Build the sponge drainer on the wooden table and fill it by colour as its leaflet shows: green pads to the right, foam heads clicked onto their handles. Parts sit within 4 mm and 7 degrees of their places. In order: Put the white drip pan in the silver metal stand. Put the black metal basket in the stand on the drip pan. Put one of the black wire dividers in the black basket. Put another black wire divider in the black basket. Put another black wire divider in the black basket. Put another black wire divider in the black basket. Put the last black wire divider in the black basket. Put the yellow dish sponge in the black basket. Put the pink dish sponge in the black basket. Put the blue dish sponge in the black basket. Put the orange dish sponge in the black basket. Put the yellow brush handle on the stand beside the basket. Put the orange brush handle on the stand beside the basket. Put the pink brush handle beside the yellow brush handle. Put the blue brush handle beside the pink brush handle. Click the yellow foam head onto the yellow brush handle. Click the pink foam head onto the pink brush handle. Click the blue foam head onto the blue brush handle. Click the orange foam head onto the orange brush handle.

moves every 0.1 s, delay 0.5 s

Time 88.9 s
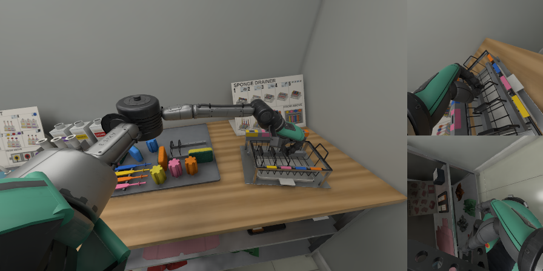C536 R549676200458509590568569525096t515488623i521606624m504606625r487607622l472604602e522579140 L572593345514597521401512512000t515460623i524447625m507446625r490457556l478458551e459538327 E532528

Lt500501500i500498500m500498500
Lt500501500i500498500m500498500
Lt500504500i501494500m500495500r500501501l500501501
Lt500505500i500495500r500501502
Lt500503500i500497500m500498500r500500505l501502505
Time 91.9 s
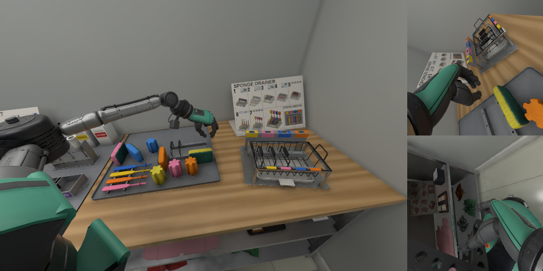C536 R550676200458509590568569525096t515488623i521606624m504606625r487607622l472604602e522580140 L493586372510597524401511495012t515467624i524440626m507440625r490460566l478461560e400539306 E532528

L484520505500498501500
L496514502
hold
L500500500500500500500
hold
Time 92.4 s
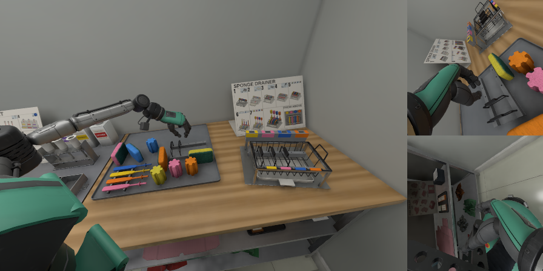C536 R550676200458509590568569525096t515488623i521606624m504606625r487607622l472604602e522580140 L465592381508597524401510490012t515467624i524440626m507440625r490460566l478461560e394540299 E532528

hold
L500501499t500502501i500498500m500497501
L500503499
L500510499t500501500m500498500
L500516499
L500517500
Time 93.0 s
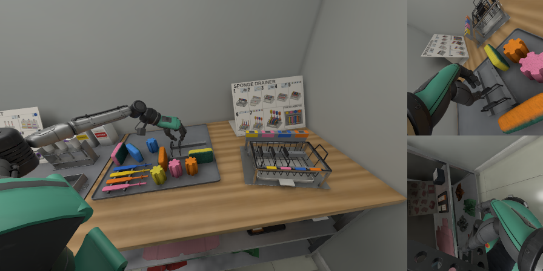C536 R550676200458509590568569525096t515488623i521606624m504606625r487607622l472604602e522580140 L463596382507597524401510488012t515467624i524440626m507440625r490460566l478461560e394540299 E532528

L500513500
L500507500
hold
hold
hold
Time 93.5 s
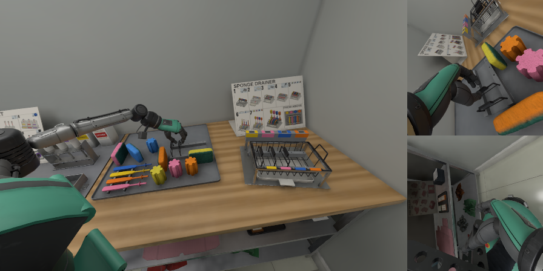C536 R550677200458509590568569525096t515488623i521606624m504606625r487607622l472604602e522580140 L463602382507597524401510488016t515468624i524438626m507438625r490460566l478461560e395540299 E532528

Lt500495500i500506500m500505500
hold
Li500506500m499505500
Lt500496500i500506500m499505500
Lt500496500i500506500m500505500
Lt500496500m500505500
Lt501492497i499506497m500503498
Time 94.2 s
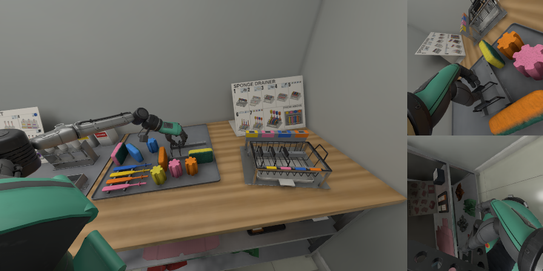C536 R550676200458509590568569525096t515488623i521606624m504606625r487607622l472604602e522580140 L463604382507597524401510488011t515466624i524441626m507440625r490460566l478461560e395541299 E532528

Lt503475489i496513494m499510494r500500498l501499498
Lt506461477i494520489m498517488r500500497
Lt507459474i494523488m498519487l501499497
L501497500t507459475m498520488r500500497
L500491500r500500497l501500498
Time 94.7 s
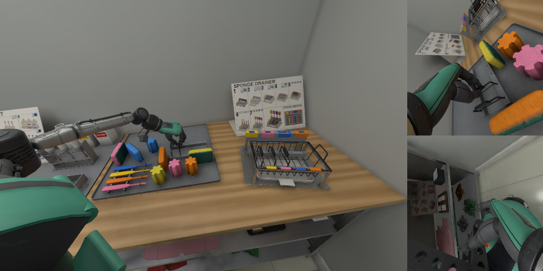C536 R550677200458509590568569525096t515488623i521606624m504606625r487607622l472604602e522580140 L463604382507597524401510488002t515463625i524447627m506446626r490460566l478461560e395541299 E532528

L500483500t506460476l500500498
L500476500i494524488r500500497l500500498
L500467500500501501500
L500456500r500499497l500499498
L506449498500501500500
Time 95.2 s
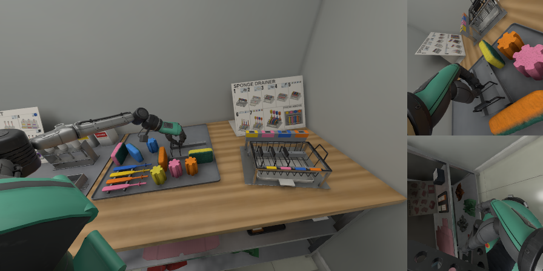C536 R550676200458509590568569525096t515488623i521606624m504606625r487607622l472604602e522580140 L463603382507597524401510488000t515460623i524447626m506447625r490459562l479460556e395540299 E532528

L517446495499501500500
L532454490499502500500r500499498l500499498
L547468486500503500500
L558482483500504500500
L562490482500504500500
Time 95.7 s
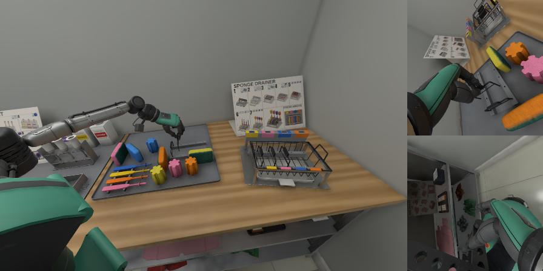C536 R550676200458509590568569525096t515488623i521606624m504606625r487607622l472604602e522580140 L463587382506597524401509489000t515460623i523448626m506447625r490459558l478459553e394539298 E532528

L563494482500503500500e522495522
L563496481500503500500e527495523
L562495481500503499500e529497523
L562497480500503499500e533497523
L562496481500503500500
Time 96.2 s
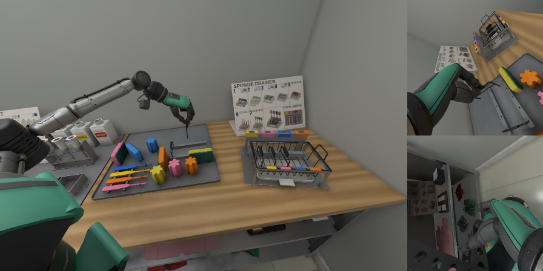C536 R550677200458509590568569525096t515488623i521606624m504606625r487607622l472604602e522580140 L484570375507597523401509494000t515460623i523448626m506447625r490458556l478458551e401538306 E532528

L563495481500504500500
L563496481500503499500
L562496481501503499500e544494516
L562496481501503499500e547491513
L562496481501503500500
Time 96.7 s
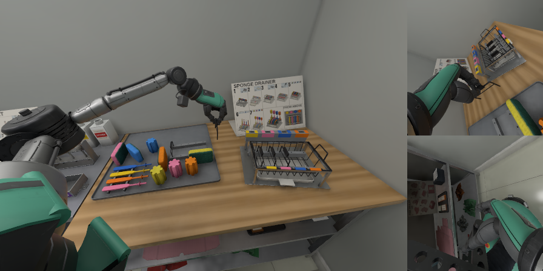C536 R550676200458509590568569525096t515488623i521606624m504606625r487607622l472604602e522580140 L515568365508597523400509499000t515460623i523448626m506447625r490458556l478458551e417536318 E532528

L562496481500503500500
L562497481500503499500
L560505482500504499500e554498499
L557516483501504499500
L547529486501503499500
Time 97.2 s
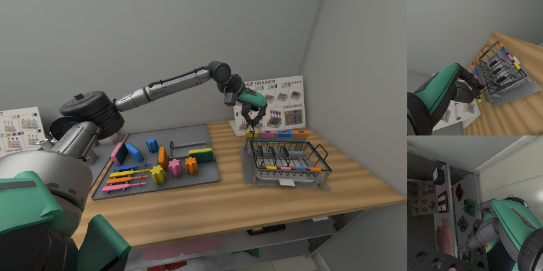C536 R550677200458509590568569525096t515488623i521606624m504606625r487607622l472604602e522580140 L547566356510597522401509505000t515460623i523448626m506447625r490458556l478458551e441533326 E532528

L533542490
L517544496500501500500
L506537499
L501523501
L499511500
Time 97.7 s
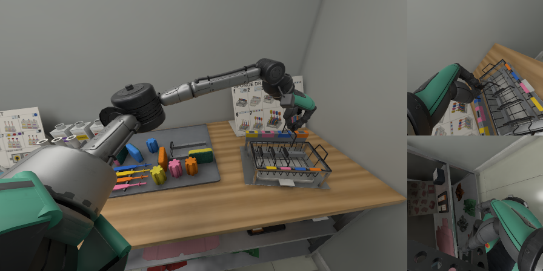C536 R550677200458509590568569525096t515488623i521606624m504606625r487607622l472604602e522580140 L577569346511597522401509511000t515460623i523448626m506447625r490458556l478458551e467533325 E532528

L499503500501500499500
Le498497501
hold
hold
L499501500499500498500
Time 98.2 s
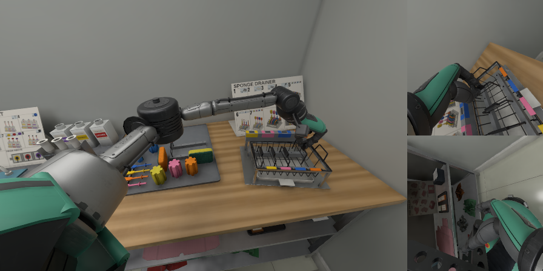C536 R550677200458509590568569525096t515488623i521606624m504606625r487607622l472604602e522580140 L584586344511597521401509512000t515460623i523448626m506447625r490458556l478458551e472541324 E532528

L498503499498500495500
L498504499498500496500
L499503500
L501502500
L501503500
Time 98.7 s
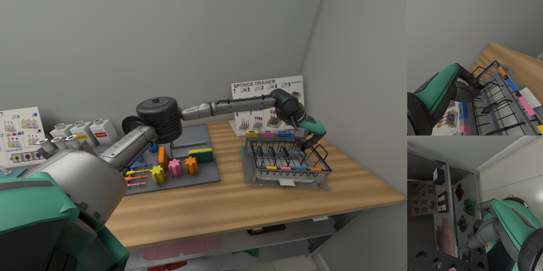C536 R549676200458509590568569525096t515488623i521606624m504606625r487607622l472604602e522580140 L584586344512597522401509512000t515460623i523448626m506447625r490458556l478458551e471540325 E532528

L500504500
L500505500
hold
hold
hold
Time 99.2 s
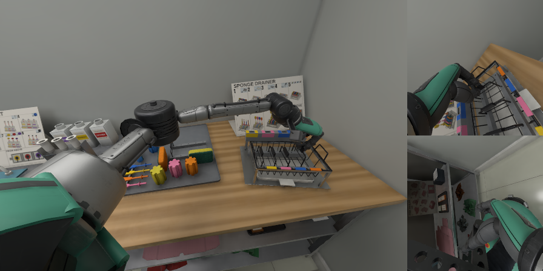C536 R549676200458509590568569525096t515488623i521606624m504606625r487607622l472604602e522580140 L584588344516597520402514512000t515460623i523448626m506447625r490458556l478458551e469542325 E532528

L500503500
L499507500
L499509500
L500508500
L500505501
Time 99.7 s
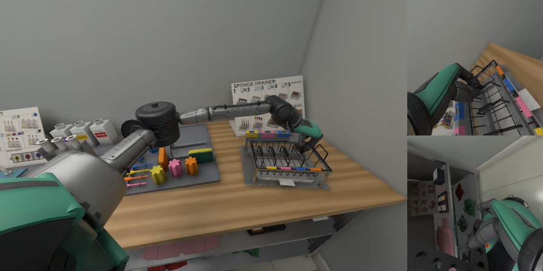C536 R549676200458509590568569525096t515488623i521606624m504606625r487607622l472604602e522580140 L584589344516597520402514512000t515460623i523448626m506447625r490458556l478458551e469543325 E532528

L500502502
L500500502
hold
hold
Lt505469484i496519491m499516491r500499500
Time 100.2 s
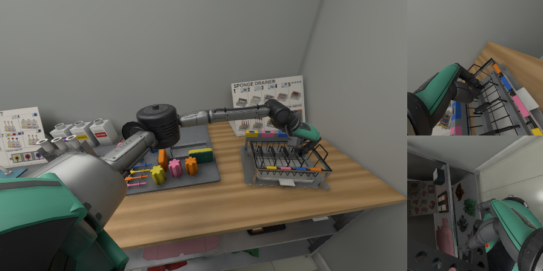C536 R549676200458509590568569525096t515488623i521606624m504606625r487607622l472604602e522580140 L584593344516597520402514512000t515460623i523448626m506447625r490458556l478458551e469545325 E532528

Lt502489496i499507497m500506497
Lt500501500i501500500m500499500r500501500
Lt500501500i501499500r500501500
Lt500501500i500498500m500498500
Lt500501500i499498500m500498500
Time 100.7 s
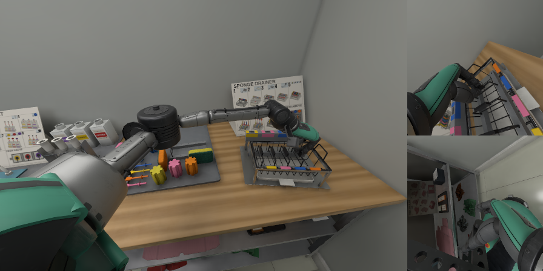C536 R550676200458509590568569525096t515488623i521606624m504606625r487607622l472604602e522580140 L584593345516597520402514512000t515460623i523447626m506447625r490458556l478458551e470545325 E532528

Lt500504500i500493500m500495500r500500501l500501501
Lt500505500i500494499r500502503
Lt500503500i500496499r500501506l501502505
Lr500501504l501501504
L500498500t501499500r500500503
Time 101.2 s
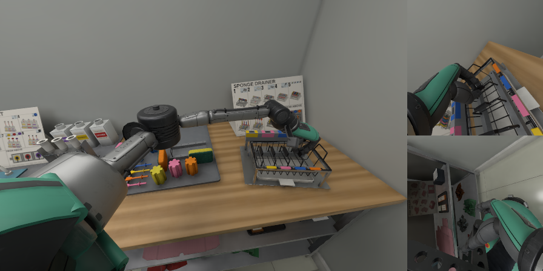C536 R550676200458509590568569525096t515488623i521606624m504606625r487607622l472604602e522580140 L584593345516597520402514512004t515464624i523445626m506444625r490458556l478458551e470545325 E532528

L500490500r500500502l501501503
L500479500
L500466500r500500502l500501503e500483501
L496459501r500500502e496480501
L476467507500498500500r500500502e477484505
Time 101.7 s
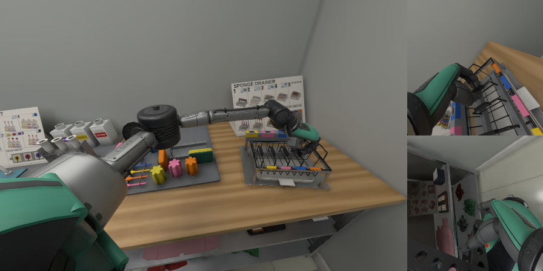C536 R550676200458509590568569525096t515488623i521606624m504606625r487607622l472604602e522580140 L584593345516597520402514512013t515467624i523439625m506440625r490460562l479460555e470545325 E532528

L454483513500497500500r500500502e456493507
L438498518499497501500e444500506
L434504518500497501500e440502501
L433508518500497501500e440504496
L434507517500497501500e441504491
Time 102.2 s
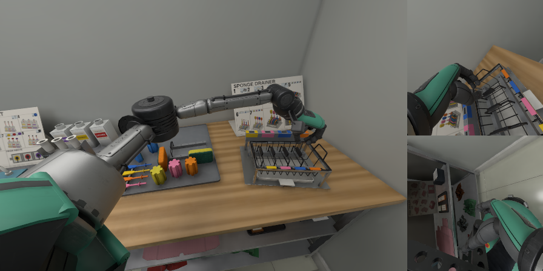C536 R549677200458509590568569525096t515488623i521606624m504606625r487607622l472604602e522580140 L580578346516597520402514512012t515467624i523439625m506440625r490460565l479462559e466538326 E532528

L434508517499497501500e445504487
L434508517499496502500
L434507518500496502500
L433508518500497502500
L433508518500497501500
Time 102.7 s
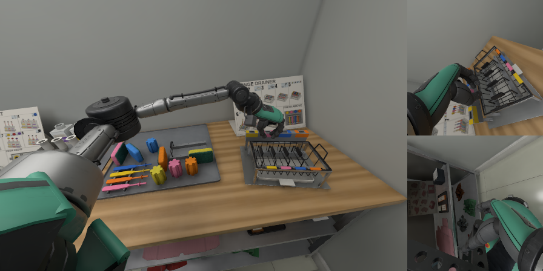C536 R550676200458509590568569525096t515488623i521606624m504606625r487607622l472604602e522580140 L549579354515597522401514506012t515467624i523439625m506440625r490460566l479462559e437538326 E532528

L434508517499497501500
L434508518500496501500
L434507518500496501500
L434507518500497501500
L434506518500497501500
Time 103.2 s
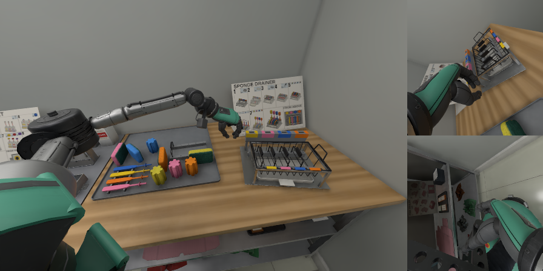C536 R550677200458509590568569525096t515488623i521606624m504606625r487607622l472604602e522580140 L516583363512597523401512500012t515467624i523439625m506440625r490460566l479462559e412541315 E532528

L434507517500497501500
L435507517500496501500
L440509516500497502500
L447512515500497502500
L464518510
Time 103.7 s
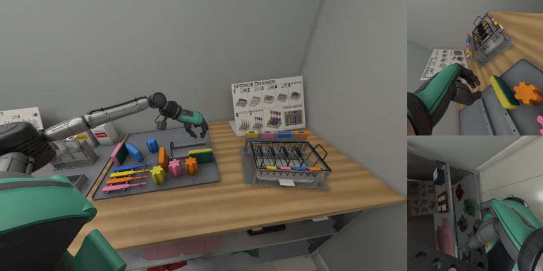C536 R550677200458509590568569525096t515488623i521606624m504606625r487607622l472604602e522580140 L482586373510597523401511494012t515467624i523439625m506440625r490460566l479462559e396540301 E532528

L482520505
L495514501500499500500
L499506500
hold
hold
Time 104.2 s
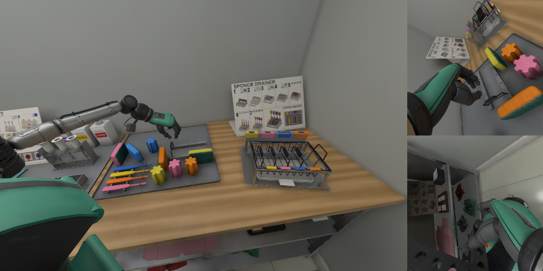C536 R550677200458509590568569525096t515488623i521606624m504606625r487607622l472604602e522580140 L455592380507597524401510489012t515467624i523439625m506440625r490460566l479462559e391538294 E532528

L500502501t500502500i501498500m500498500
L500506502
L500512501i500499500
L501517500
L500517500
L500514500
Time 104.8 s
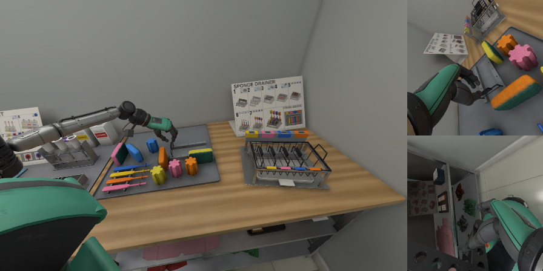C536 R550677200458509590568569525096t515488623i521606624m504606625r487607622l472604602e522580140 L453596380507597524401510488012t515467624i523439625m506440625r490460566l479462559e391538294 E532528

L500507500
hold
hold
Lt500498500i500502500m500503500
Lt500496500i500504500m500505500
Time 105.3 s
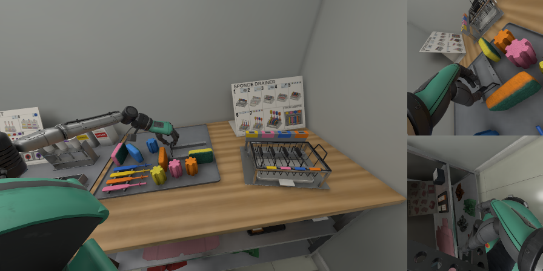C536 R550677200458509590568569525096t515488623i521606624m504606625r487607622l472604602e522580140 L453603381507597524401510488016t515468624i523438625m506438625r490460566l479462559e392539296 E532528

Li500505500m500505500
Lt500496500i500505500m500505500
Lt500497500i500505500m500505500
Lt500497501i500505500m500506500
Li500505500
Lt501492497i499503498m500504497r500500499l500499500
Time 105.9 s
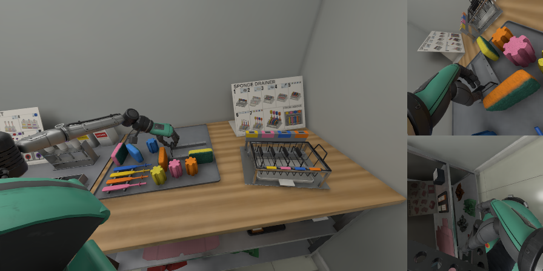C536 R550677200458509590568569525096t515488623i521606624m504606625r487607622l472604602e522580140 L453604381507597524401510488010t515466624i523440625m506441626r490460566l479462559e392539296 E532528

Lt503474488i497510495m499511493r500500498l500499498
Lt506461477i496517491m498518488r500500497l501500497
L500499500t506460475i496520490m498520487r500500497l501499497
L500494500t506460476i497521489m498521487r500500497
L500487500i497522489r500500497l500500498
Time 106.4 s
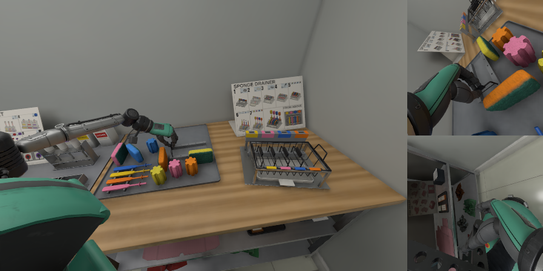C536 R550677200458509590568569525096t515488623i521606624m504606625r487607622l472604602e522580140 L453604381507597524401510488002t515464625i524447626m506447626r490460566l479462559e392539296 E532528

L500479500t506461476r500500497l500500498
L500470500i496521489r500500497l500500498
L500459500
L503449499499501500500r499499498l500499498
L514445496
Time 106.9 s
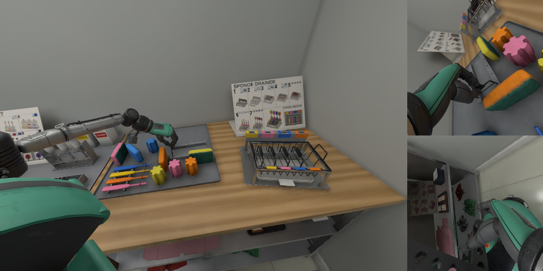C536 R550677200458509590568569525096t515488623i521606624m504606625r487607622l472604602e522580140 L453603381507597524401510488000t515460623i522447625m507447625r491460562l479460556e392539295 E532528

L528449493500502500500
L545463489500503500500r500499499l500499499
L558478486500503500500
L565489484500503500500
L566494483500503500500m498521486r500499499
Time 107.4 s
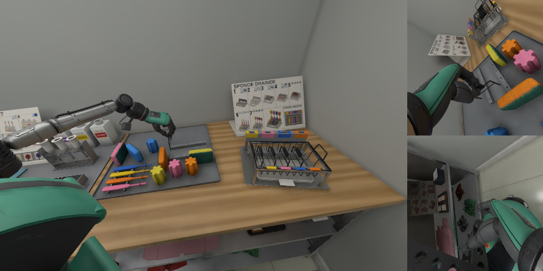C536 R550677200458509590568569525096t515488623i521606624m504606625r487607622l472604602e522580140 L454584381507597524401510489000t515460623i523447625m507447625r490460558l479459552e391537294 E532528

L566496482500503500500
L566496482500503499500e527501526
L566496483500503499500
L565496484500503500500
L565497483500503500500
